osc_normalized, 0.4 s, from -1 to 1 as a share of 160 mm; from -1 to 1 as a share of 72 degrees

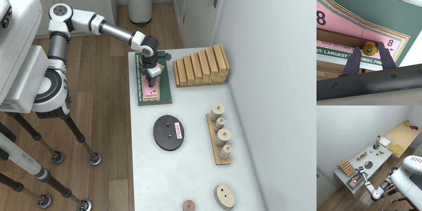R 549 290 58, -1 0 -100, 60 -80 0, 37. Base. Camera 639 -430 1010, -4 52 -85, 100 8 1

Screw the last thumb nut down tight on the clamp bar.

[0.003, 0.000, 0.003, 0.001, -0.002, 0.588, 1.00, 0.000, 0.000, 0.000]
